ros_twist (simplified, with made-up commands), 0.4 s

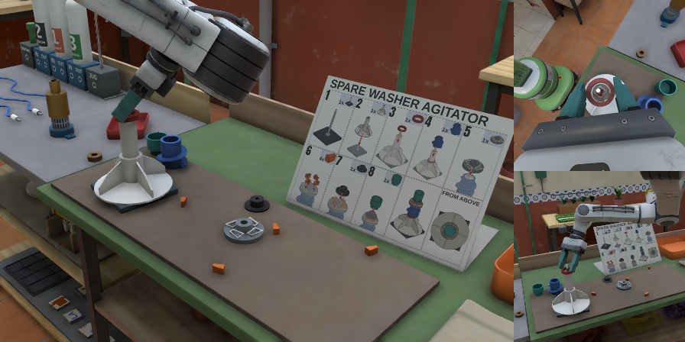R 660 204 204, -40 50 -77, 78 62 0, 50. Base. Camera 39 -763 635, 64 62 -46, 69 -72 1

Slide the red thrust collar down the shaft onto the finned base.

twist: {linear: {x: 0.000, y: 0.001, z: -0.020}, angular: {x: 0.00, y: 0.00, z: 0.00}}
gripper: {position: 0.040}
cmd_vel: {linear: {x: 0.000, y: 0.000}, angular: {z: 0.000}}
